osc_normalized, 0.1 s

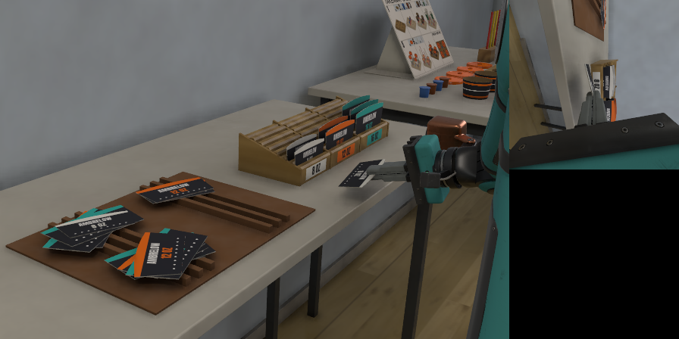R 364 -419 43, 96 -5 -28, 28 16 95, 0. Camera 16 602 430, 48 -81 -34, -86 -51 2

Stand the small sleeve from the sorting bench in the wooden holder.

[0.040, -0.009, 0.048, -0.187, 0.115, 0.095, 1.00]
